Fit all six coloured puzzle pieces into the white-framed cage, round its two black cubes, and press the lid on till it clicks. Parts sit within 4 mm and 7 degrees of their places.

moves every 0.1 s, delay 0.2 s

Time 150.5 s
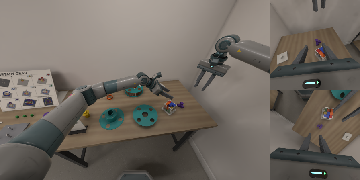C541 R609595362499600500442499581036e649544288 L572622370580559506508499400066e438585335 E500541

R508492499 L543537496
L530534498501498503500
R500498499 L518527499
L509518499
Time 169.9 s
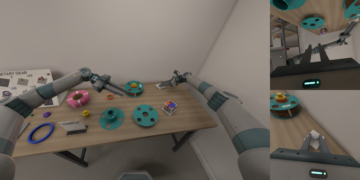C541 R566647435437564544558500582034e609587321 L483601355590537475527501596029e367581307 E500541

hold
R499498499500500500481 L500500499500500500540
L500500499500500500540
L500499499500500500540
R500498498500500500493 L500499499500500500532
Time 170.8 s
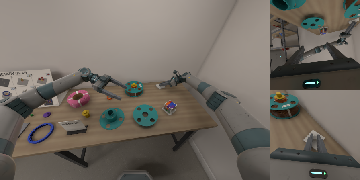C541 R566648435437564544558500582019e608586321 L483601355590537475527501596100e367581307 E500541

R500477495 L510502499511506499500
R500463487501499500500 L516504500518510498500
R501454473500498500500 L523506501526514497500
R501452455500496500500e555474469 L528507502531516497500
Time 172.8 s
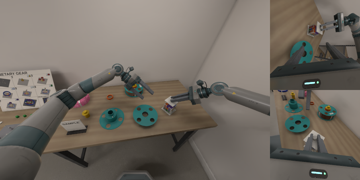C541 R567625361430564530540500592019e658568269 L526614360574562473546424454100e409589330 E500541

L535508503536528493500
L535508504536529493500
L535508504535529493500
L534508505535529494500
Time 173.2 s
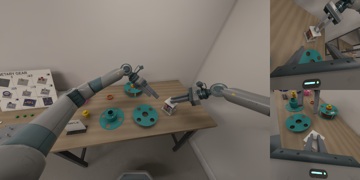C541 R567626360429564530539500592019e658568269 L537617362571566476521447418100e420590332 E500541

L533508504533527494500
L529507503529524495500
L524505502524520496500
L517503502517514497500
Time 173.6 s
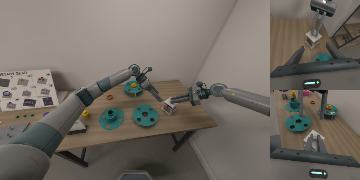C541 R567626360429564530539500592019e658568269 L547619363569569479490480403100e431589334 E500541

L510501501512509498500
L505500500
hold
L500499499501501499500
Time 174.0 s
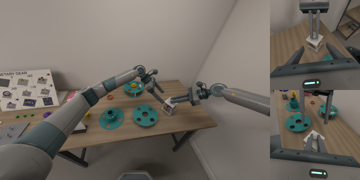C541 R566626360429564530539500592019e658568269 L553621364568571481475498403100e435589334 E500541

hold
hold
hold
hold
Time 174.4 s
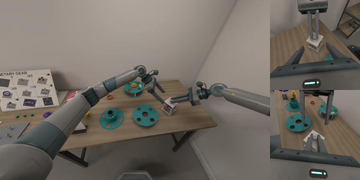C541 R566626360429564530539500592019e658568269 L553621364568571481473500404100e435589334 E500541

hold
hold
L498498499
R498498499
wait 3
R499502499
R500506500500501500500
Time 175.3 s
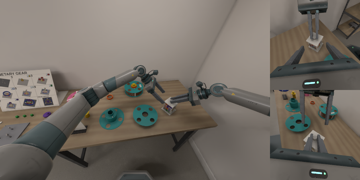C541 R566626360429564530539500592019e658568269 L553621364568570481473500404100e435589334 E500541

R500510500
R500511500500501501500
R499511499
R499510499
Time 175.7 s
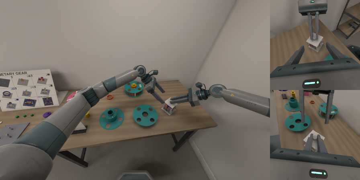C541 R566628361429564531540500592019e658569269 L553621364568570481473500404100e435589334 E500541

R499508499
R499507499
R499507499
R499508499
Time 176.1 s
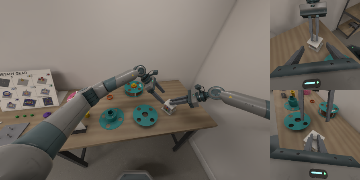C541 R566632361429564531540500592019e658570269 L553621364568570481473500404100e435589334 E500541

R499508499
R499510499
R499512499 L499500500
R499513499500500499504
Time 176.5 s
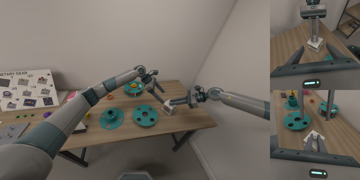C541 R567632361429563531540500592019e658571270 L553621364568570481473500404100e435589335 E500541

R499514499
hold
hold
hold
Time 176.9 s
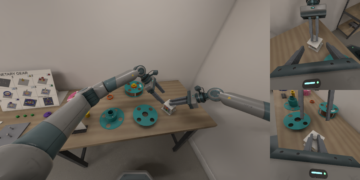C541 R567633362428562532540499592019e658571270 L553621365568570481473500404100e435590335 E500541

R499510499498501497531 L496495501
R499506499 L492489502
R500502497 L486480504
R500499497499500498500 L481473504
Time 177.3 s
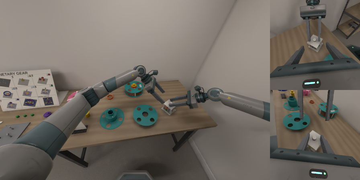C541 R567633362428562532540500591050e658571270 L553620365568570481473500404100e435589335 E500541

R502494496 L478468504
R505487495 L477468504
R510475493 L480472503
R516463491 L485478501
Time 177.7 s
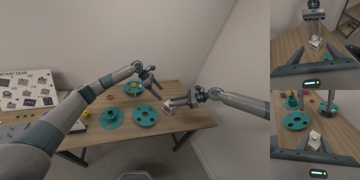C541 R567632360429563531540500591050e658570268 L547612366568571481473500404100e430584335 E500541

R523452488
R529446486 L495493500
R529447486
R526453487
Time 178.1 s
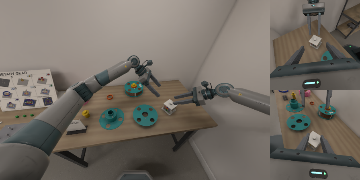C541 R573619358429564531541500591050e661565262 L543607367568570481473500404100e427582336 E500541

R519464490
R513475493
R507486496
hold
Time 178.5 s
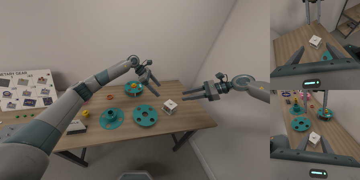C541 R581607354430564531541500591050e663561255 L543606367568570481473500404100e427582336 E500541

hold
R499498499
hold
hold
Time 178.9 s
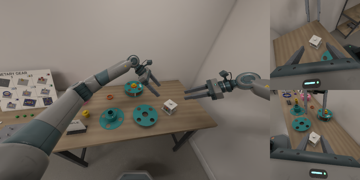C541 R582605354429564531540500592050e663560255 L543606367568570481473500404100e427582336 E500541

hold
hold
hold
hold
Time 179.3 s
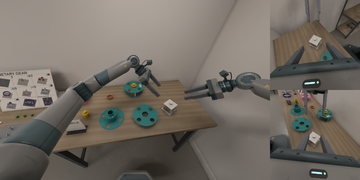C541 R582605354429564531540500592050e663560255 L543606367568570481473500404100e427582336 E500541

hold
hold
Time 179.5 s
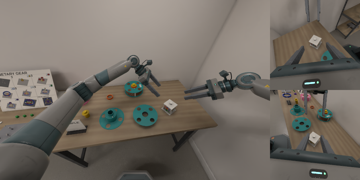C541 R582605354429564531540500592050e663560255 L543606367568570481473500404100e427582336 E500541

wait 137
L499499499
done
